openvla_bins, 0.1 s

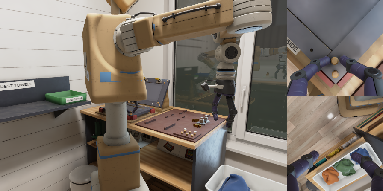R 282 88 681, 0 98 19, -17 -19 97, 61, tips 0 -39 146, 0 38 147. L -92 116 1401, -3 84 55, 100 -2 8, 16, tips 0 16 146, 0 -17 147. Base. Camera 1310, 0 -98 -19

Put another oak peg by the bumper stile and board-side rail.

128 128 128 128 128 128 123 128 128 128 128 128 128 128 128 128 128 128 128 38 128 128 128 128 128 128 128 128 128
